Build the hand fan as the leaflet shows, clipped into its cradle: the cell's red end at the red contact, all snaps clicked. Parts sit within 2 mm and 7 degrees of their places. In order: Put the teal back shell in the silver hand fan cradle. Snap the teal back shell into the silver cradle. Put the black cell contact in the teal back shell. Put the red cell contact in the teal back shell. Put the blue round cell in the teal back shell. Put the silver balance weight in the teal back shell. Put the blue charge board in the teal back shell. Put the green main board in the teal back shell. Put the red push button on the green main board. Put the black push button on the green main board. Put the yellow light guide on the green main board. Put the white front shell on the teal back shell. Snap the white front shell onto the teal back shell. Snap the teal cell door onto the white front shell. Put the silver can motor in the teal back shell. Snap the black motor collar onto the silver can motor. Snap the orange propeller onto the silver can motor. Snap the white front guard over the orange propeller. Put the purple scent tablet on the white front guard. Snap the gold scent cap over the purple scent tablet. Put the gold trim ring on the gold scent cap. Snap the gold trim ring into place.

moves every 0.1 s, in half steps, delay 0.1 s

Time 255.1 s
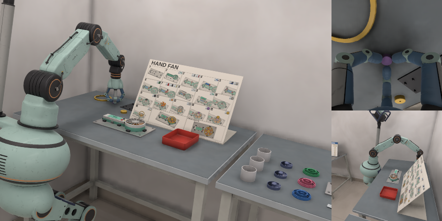C518 R441659766501600500594499466020t500483632i516510632m484509632e413553696

Rt500503500i496497500m504497500
Rt500499500i499499500m501499500
Rt500501498i497498497m503498497
Rt500502498i496498497m504498497
Rt500503498i495498497m505498497
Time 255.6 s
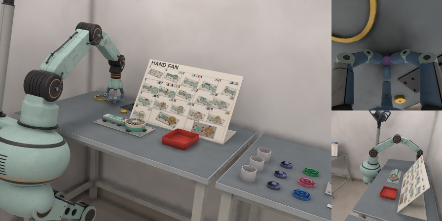C518 R441659766501600500594499466016t500484632i514508632m486508632e413553696

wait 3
R500498500
R500496500
R500492500
R500488500
R500482500
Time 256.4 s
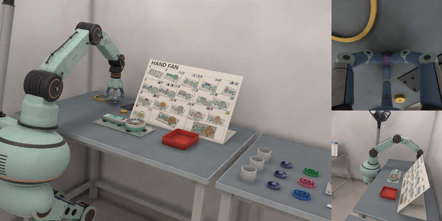C518 R441658766501600500594499466016t500484632i514508632m486508632e413553696

R500480500
R500482500
R500488500
R500494500
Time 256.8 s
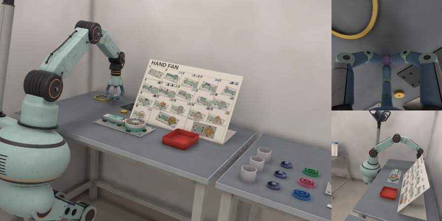C518 R441654766501600500594499466016t500484632i514508632m486508632e413551694

R500498500
hold
hold
R500492483
R501484462
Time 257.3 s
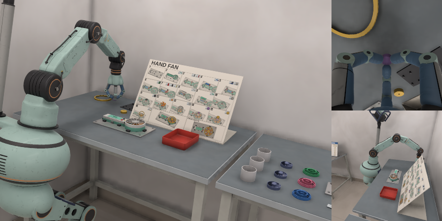C518 R441653766501600500594499466016t500484632i514508632m486508632e413550694

R504480436
R505482417
R507484403
R512486396
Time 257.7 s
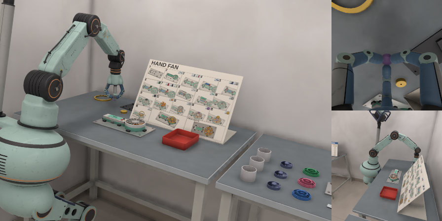C518 R441650754501600500594499466016t500484632i514508632m486508632e412540686

R517488394
R522488393
R525488394
R529490396
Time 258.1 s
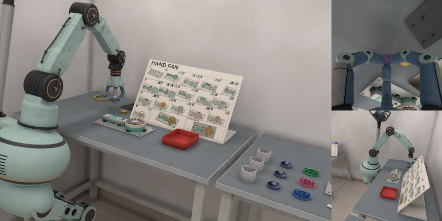C518 R445647731501600500594499466016t500484632i514508632m486508632e411528673

R532492399
R538492401
R542494400
R546494402
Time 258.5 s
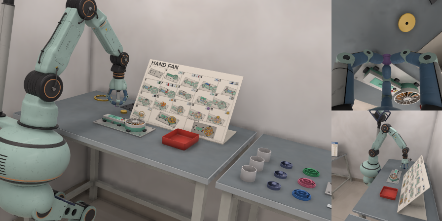C518 R452645709501600501594500466016t500484632i514508632m486508632e411521661

R551494406
R555496407
R556500410
R559500413
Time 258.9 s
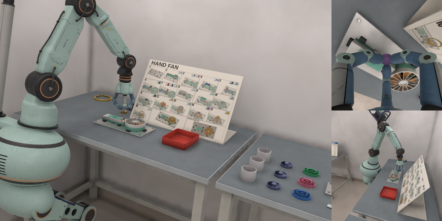C518 R462644688500600500594500466016t500484632i514508632m486508632e412518653

R558502423
R551504435
R541508451
R529510468
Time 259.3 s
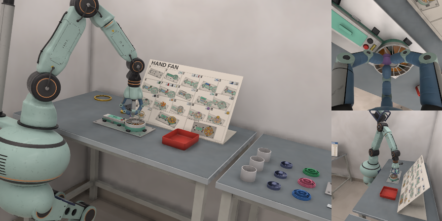C518 R474644671500600500594500466016t500484632i514508632m486508632e417519649

R514508486
hold
R500500500
Ri496497498m504497498
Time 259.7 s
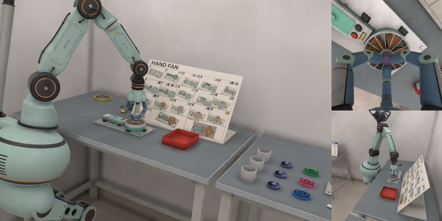C518 R478646667500600500594500466016t500484632i514508632m486508632e420520649

hold
R499504502
R499510502
R500512500
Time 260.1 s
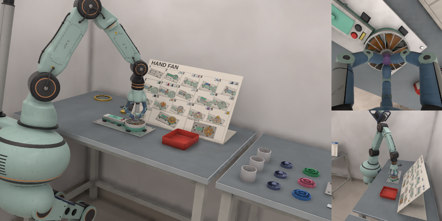C518 R478646667500600499594499466016t500484632i514508633m486508633e420520649

R500508500
R500506500
R500506500
hold
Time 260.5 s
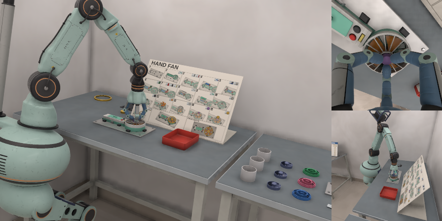C518 R477648667500600499594499466016t500484632i514508633m486508633e421520649

hold
Rt500503499i497498498m503498498
Rt500501499i499499499m501499499
Rt500499500i501501500m499501500
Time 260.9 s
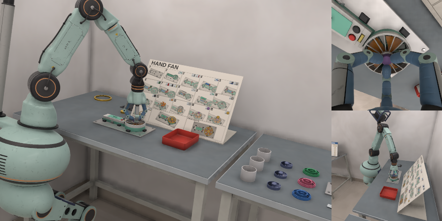C518 R477648667500600499594499466016t500484633i514508633m486508633e422521649

Rt500496500i503502500m497502500
hold
Rm497502500
hold
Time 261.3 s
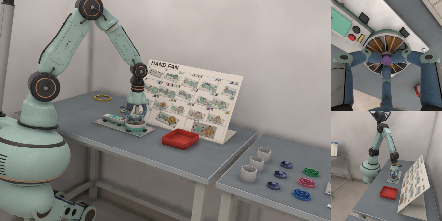C518 R477648667500600499594499466022t500480633i517509633m484509633e422521650

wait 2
R500496500
R500492500
R500488500
R500482500
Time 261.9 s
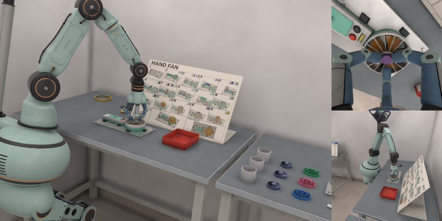C518 R477647667500600499594499466023t500480633i517509633m483510633e421520649

R500476500
R500474500
R500484500
hold
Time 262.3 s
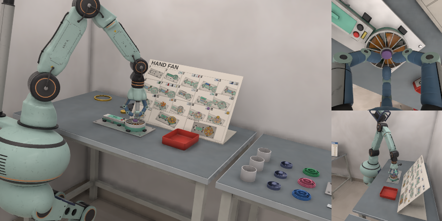C518 R478643667501600500594499466023t500480633i517509633m483510633e418519648

hold
R495496515
R485490535t500495500i505503500m495503500
R472492554t500490500i509506500m491505500
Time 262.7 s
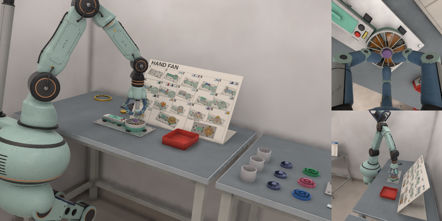C518 R477642668500600499594499466024t500480633i517509633m483510633e417518648

R460498569i508505500
R449504577
R444508580
R441512581
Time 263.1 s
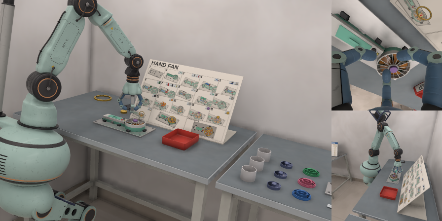C518 R469641682501600499594499466042t500471633i525514633m475514633e414518651

R442514583
R451516589
R461516590
R476520596
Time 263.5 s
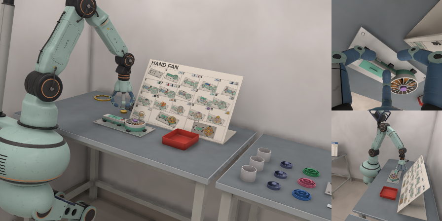C518 R457644700501600499594499466044t500470633i526515633m474515633e412520658

R493522595
R509522586
R517520570
R518520549
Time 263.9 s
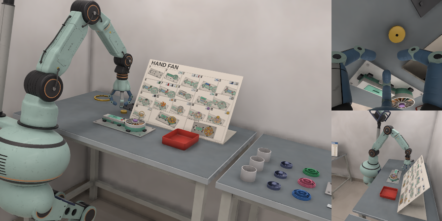C518 R455648720501600499594499466044t500470633i526515633m474515633e415527669

R516518533
R509512516
hold
hold
